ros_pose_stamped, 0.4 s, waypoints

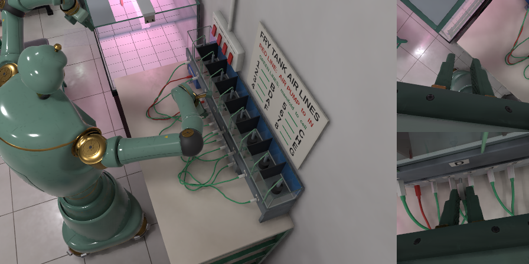R 557 -309 128, 43 -22 -87, -46 -89 -1, 12. L 434 237 383, 35 0 -94, 1 -100 0, 26. Base. Camera -122 -835 1351, 41 33 -85, 65 -76 2
right_pose: {position: {x: 0.5573, y: -0.3094, z: 0.1277}, orientation: {x: 0.940, y: -0.232, z: 0.245, w: 0.057}}
right_gripper: {position: 0.0123}
left_pose: {position: {x: 0.4341, y: 0.2369, z: 0.3827}, orientation: {x: 0.984, y: 0.004, z: 0.180, w: 0.001}}
left_gripper: {position: 0.0264}
base: {forward: 0.0000, left: 0.0000, turn_left: 0.000}

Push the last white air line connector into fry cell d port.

right_pose: {position: {x: 0.5611, y: -0.3145, z: 0.1280}, orientation: {x: 0.940, y: -0.232, z: 0.244, w: 0.055}}
right_gripper: {position: 0.0000}
left_pose: {position: {x: 0.4350, y: 0.2370, z: 0.3827}, orientation: {x: 0.984, y: 0.004, z: 0.179, w: 0.001}}
base: {forward: -0.0002, left: -0.0003, turn_left: 0.000}
